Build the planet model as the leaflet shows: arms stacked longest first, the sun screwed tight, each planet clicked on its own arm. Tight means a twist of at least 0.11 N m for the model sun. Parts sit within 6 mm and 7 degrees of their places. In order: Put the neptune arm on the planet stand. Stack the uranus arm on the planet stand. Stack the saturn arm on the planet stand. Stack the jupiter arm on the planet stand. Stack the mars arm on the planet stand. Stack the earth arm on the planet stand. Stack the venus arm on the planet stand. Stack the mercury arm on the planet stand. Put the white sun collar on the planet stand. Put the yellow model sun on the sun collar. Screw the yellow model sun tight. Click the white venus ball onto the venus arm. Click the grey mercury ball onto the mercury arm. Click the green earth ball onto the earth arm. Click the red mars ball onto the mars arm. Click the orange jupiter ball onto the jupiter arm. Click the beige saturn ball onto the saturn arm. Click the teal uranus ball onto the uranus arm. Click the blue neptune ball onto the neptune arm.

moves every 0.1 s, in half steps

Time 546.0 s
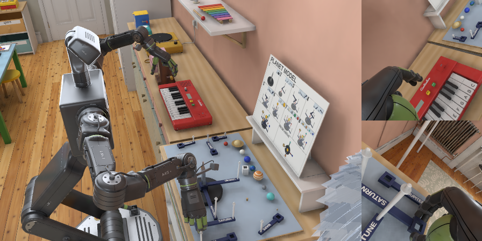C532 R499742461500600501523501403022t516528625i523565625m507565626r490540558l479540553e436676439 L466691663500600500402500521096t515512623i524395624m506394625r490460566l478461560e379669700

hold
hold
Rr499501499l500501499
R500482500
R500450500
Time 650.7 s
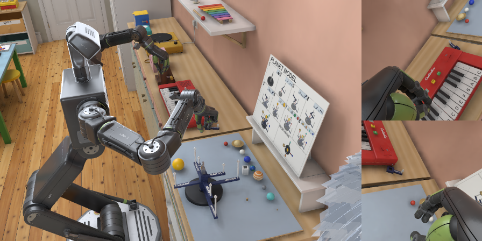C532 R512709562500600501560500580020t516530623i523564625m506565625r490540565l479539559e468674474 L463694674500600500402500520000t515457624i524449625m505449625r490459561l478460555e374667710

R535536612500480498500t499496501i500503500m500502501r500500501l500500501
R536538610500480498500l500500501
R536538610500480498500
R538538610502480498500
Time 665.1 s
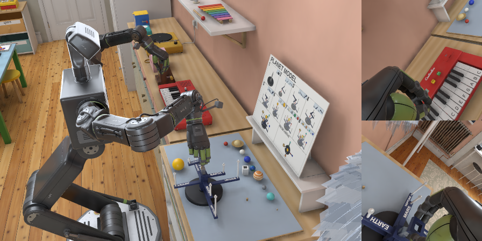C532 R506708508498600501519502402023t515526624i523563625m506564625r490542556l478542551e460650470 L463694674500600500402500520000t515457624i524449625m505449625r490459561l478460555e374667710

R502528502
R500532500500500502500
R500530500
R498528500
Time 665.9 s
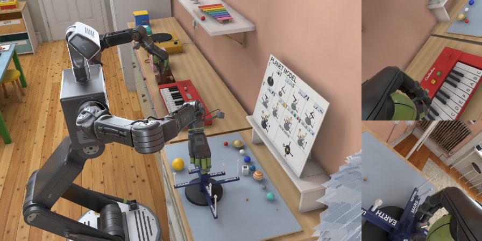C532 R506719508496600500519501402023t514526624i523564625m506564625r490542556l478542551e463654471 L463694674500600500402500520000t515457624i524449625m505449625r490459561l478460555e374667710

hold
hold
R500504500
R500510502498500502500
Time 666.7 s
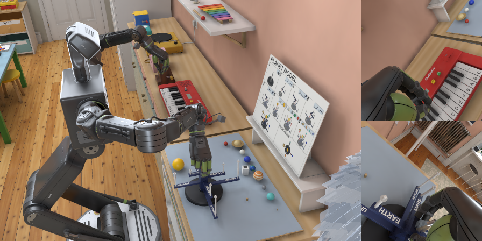C532 R506723509493600498519500402023t514526624i523564625m506564625r490542556l478542551e465655473 L463694674500600500402500520000t515457624i524449625m505449625r490459561l478460555e374667710

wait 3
Rt502514497i499493498m500493498
Rt501505499i500498499m500498499
Rt500499500i500501500m500501500
Rt500497500i500503500m500503500
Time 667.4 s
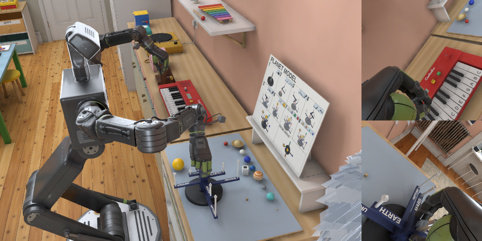C532 R506723509493600498519500402025t514525624i523565625m506565625r490542556l478542551e465655473 L463694674500600500402500520000t515457624i524449625m505449625r490459561l478460555e374667710

Rt500495500i500505500m500505500
Rt501491500i500511500m500511500r500500503l501498502
Rt501494500r500499504l500499503
Rt501497500i500506500m500506500r500498507l501498506
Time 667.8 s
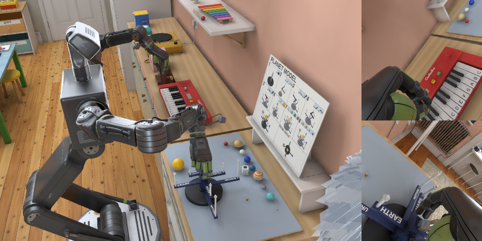C532 R506723509493600498519500402043t515517624i523575625m506576625r490542559l478541553e465655473 L463694674500600500402500520000t515457624i524449625m505449625r490459561l478460555e374667710

Rm500501500r500500504l500499503
Rr500500504
Rr500500502l500500502
hold
R500494500500496500500r500500502
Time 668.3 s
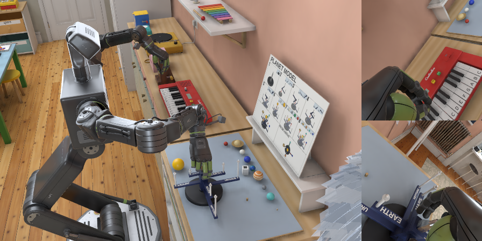C532 R506723509493600498519500402043t515517624i523576625m506576625r490541564l478540557e465655473 L463694674500600500402500520000t515457624i524449625m505449625r490459561l478460555e374667710

R502474502500472498500r500500502l500500502e484484488
R507452506500448498500
R516446510500436498500r500499501
R524454513500434498500l501499501
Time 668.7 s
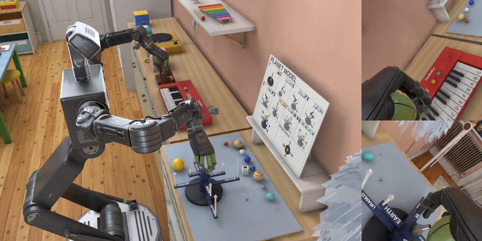C532 R509716510495600497550500413043t515517624i523576625m506576625r490541566l478540559e461652469 L463694674500600500402500520000t515457624i524449625m505449625r490459561l478460555e374667710

R517474508500458498500
R505490503
R502498500500498500500
hold
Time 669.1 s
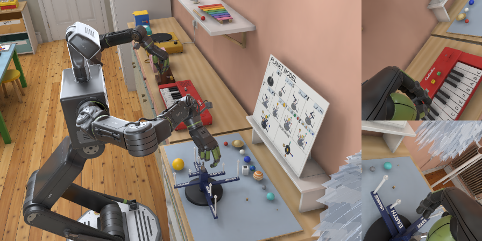C532 R511712511496600496565499424043t515517624i523576625m506576625r490540566l479539560e458652467 L463694674500600500402500520000t515457624i524449625m505449625r490459561l478460555e374667710

hold
hold
hold
R518492510502470500500t500502500i500499500m500499500
R538486523502440498500t500509499i500496499m500496499r500500498l500501498e485504486
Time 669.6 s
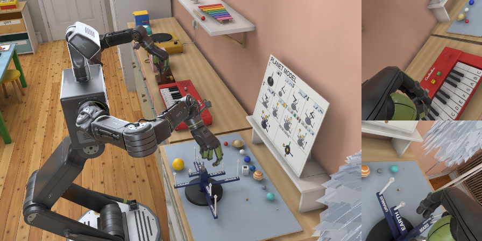C532 R514711513497600496576500435042t515518624i523575625m506575625r490540566l479539560e458653467 L463694674500600500402500520000t515457624i524449625m505449625r490459561l478460555e374667710

R547486527502428498500t500503500i500499500m500498500r500500499l500500499e481504484
R549492527502428498500t500510499i500495500m500495499r500500498l500500498e485510484
R551496527502428498500t500501500i500500501m500499500r500500501l500500501e488512487
R552498526502428498500t500497501m500501501e492512490
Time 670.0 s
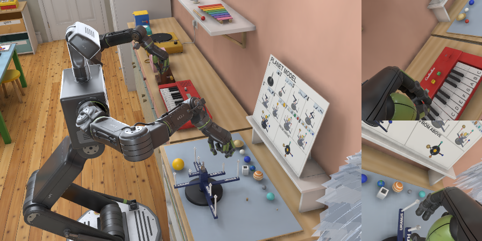C532 R523710519499600496597500476030t515526623i523572625m506571624r490540565l479539558e455654464 L463694674500600500402500520000t515457624i524449625m505449625r490459561l478460555e374667710

R550498525502428498500e497508495
R549496527504426499500
R549498527504426501500m500501500
R551500527502428500500
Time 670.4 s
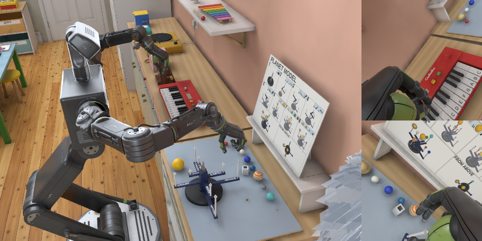C532 R536710525500600498593500536038t515520624i523573626m506574626r490540566l479539559e457656465 L463694674500600500402500520000t515457624i524449625m505449625r490459561l478460555e374667710

R551502527502428498500
R551506527504428499500
R548514523502428500500
R542526521502428500500
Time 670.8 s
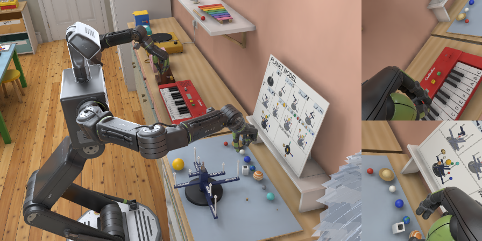C532 R547713531500600500562500578038t515520624i523573626m506574626r490540566l479539559e466660473 L463694674500600500402500520000t515457624i524449625m505449625r490459561l478460555e374667710

R533538519502428498500
R524548513500428498500
R513560507500434500500e549542578
R505568503500444500500
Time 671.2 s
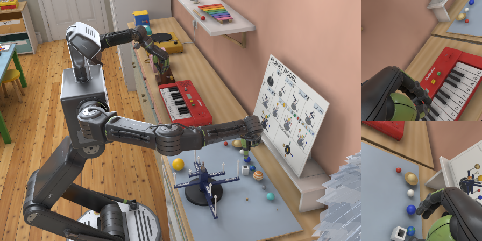C532 R551725534500600501517499598038t515520624i523573626m506574626r490540566l479539559e478670489 L463694674500600500402500520000t515457624i524449625m505449625r490459561l478460555e374667710

R502568498500466498500
R498562498
R499536496
R498510498
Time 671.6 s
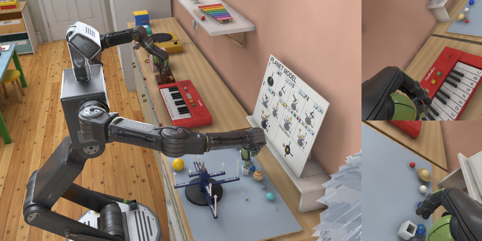C532 R552735534500600501508499600038t515520624i523573626m506574626r490540566l479539559e481677496 L463694674500600500402500520000t515457624i524449625m505449625r490459561l478460555e374667710

hold
hold
R498504498
R498512498
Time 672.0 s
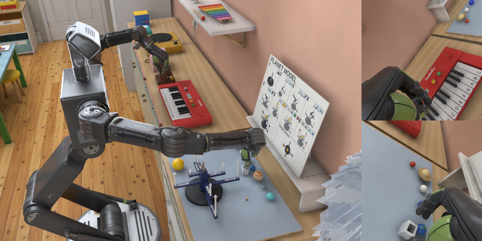C532 R552736534500600501508499600038t515520624i523573626m506574626r490540566l479539559e481677495 L463694674500600500402500520000t515457624i524449625m505449625r490459561l478460555e374667710

R498524500
R498530500
R496530499
R498524498
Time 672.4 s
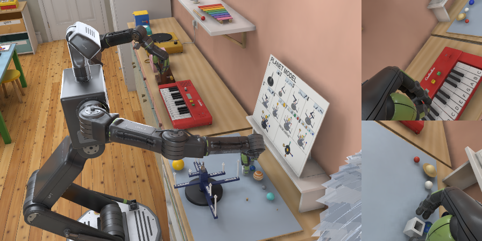C532 R552743534500600501508499600038t515520624i523573626m506574626r490540566l479539559e481681497 L463694674500600500402500520000t515457624i524449625m505449625r490459561l478460555e374667710

R498516498
R498508500
hold
R498498500
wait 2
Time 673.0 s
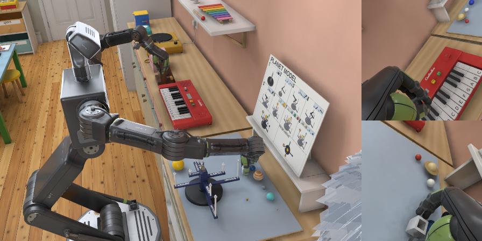C532 R552745534500600501508499600038t515520624i523573626m506574626r490540566l479539559e481682497 L463694674500600500402500520000t515457624i524449625m505449625r490459561l478460555e374667710

R498498498500498500500t500505500i500494500m500494500
hold
Rt500505500i500494500m500494500
R498498502500502500500t500505500i500494500m500494500
